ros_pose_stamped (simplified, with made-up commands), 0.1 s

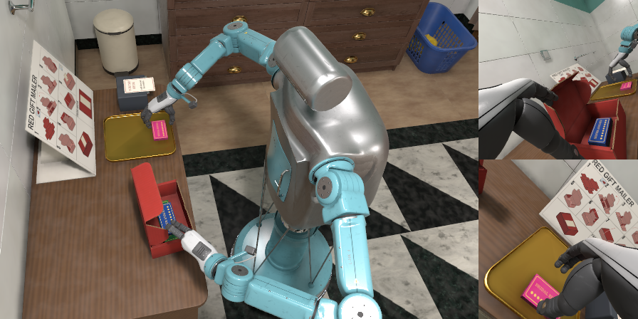R 482 -312 76, 2 0 -100, 100 1 2, 62, tips 15 8 125, 21 85 125, 4 85 125. L 459 210 170, 16 -61 -78, -65 53 -54, 96, tips 15 12 123, 22 -106 124, 4 -106 125. Base. Camera 534 763 1234, -20 -59 -78, -97 22 8
right_pose: {position: {x: 0.4821, y: -0.3120, z: 0.0759}, orientation: {x: 0.702, y: 0.712, z: 0.009, w: 0.007}}
right_gripper: {position: 0.0622}
right_thumb: {thumb_x: 0.0147, thumb_y: 0.0077, thumb_z: 0.1246}
right_index: {index_x: 0.0211, index_y: 0.0851, index_z: 0.1254}
right_middle: {middle_x: 0.0037, middle_y: 0.0847, middle_z: 0.1253}
left_pose: {position: {x: 0.4587, y: 0.2098, z: 0.1705}, orientation: {x: 0.359, y: -0.872, z: 0.329, w: 0.043}}
left_gripper: {position: 0.0960}
left_thumb: {thumb_x: 0.0152, thumb_y: 0.0122, thumb_z: 0.1230}
left_index: {index_x: 0.0216, index_y: -0.1058, index_z: 0.1242}
left_middle: {middle_x: 0.0043, middle_y: -0.1064, middle_z: 0.1254}
base: {forward: 0.0000, left: 0.0000, turn_left: 0.000}

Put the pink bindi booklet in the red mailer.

right_pose: {position: {x: 0.4819, y: -0.3353, z: 0.0589}, orientation: {x: 0.706, y: 0.708, z: 0.009, w: 0.007}}
right_gripper: {position: 0.0627}
right_thumb: {thumb_x: 0.0147, thumb_y: 0.0078, thumb_z: 0.1246}
right_index: {index_x: 0.0210, index_y: 0.0853, index_z: 0.1254}
right_middle: {middle_x: 0.0038, middle_y: 0.0847, middle_z: 0.1253}
left_thumb: {thumb_x: 0.0152, thumb_y: 0.0114, thumb_z: 0.1231}
left_index: {index_x: 0.0215, index_y: -0.1059, index_z: 0.1244}
left_middle: {middle_x: 0.0043, middle_y: -0.1063, middle_z: 0.1258}
base: {forward: -0.0001, left: 0.0002, turn_left: 0.001}
